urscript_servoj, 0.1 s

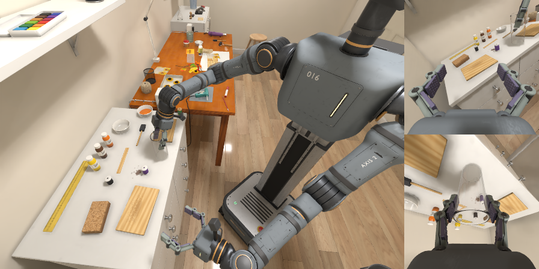R joints -1 55 109 47 -81 26, 491 -410 114, 34 -6 -94, 17 99 0, 62. L joints 28 -8 56 79 -66 66, 629 -73 137, 33 -94 -9, -90 -28 -34, 106. Torso joints 761. Camera 687 118 743, -44 -51 -74, -77 64 2
servoj([-0.0246, 0.9556, 1.9103, 0.8209, -1.4181, 0.4498]) # right
rq_move(107) # right
servoj([0.4893, -0.1481, 0.9852, 1.3845, -1.1498, 1.1554]) # left
rq_move(0) # left
set_torso([0.761])

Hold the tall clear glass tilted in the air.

servoj([-0.0248, 0.9887, 1.9261, 0.8480, -1.4200, 0.4692]) # right
rq_move(134) # right
servoj([0.4881, -0.1482, 0.9873, 1.3843, -1.1501, 1.1560]) # left
